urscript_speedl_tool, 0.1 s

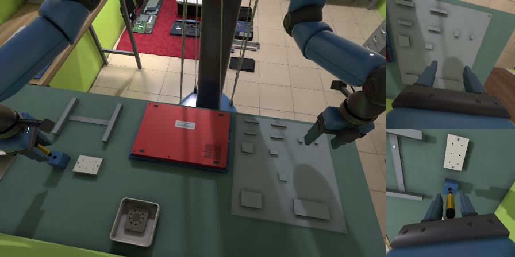R -420 539 246, 0 100 0, 22 0 -98, 40. L 368 497 262, 1 100 0, 99 -1 -16, 63. Base. Camera 633, 1 86 52, 100 -2 0

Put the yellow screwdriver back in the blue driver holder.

speedl(in_tool([0.003, 0.004, -0.207, 0.00, 0.00, 0.00]), a=5) # right
rq_move(148) # right
speedl(in_tool([0.000, 0.000, 0.000, 0.00, 0.00, 0.00]), a=5) # left
rq_move(84) # left
set_base([0.000, 0.000, 0.00])
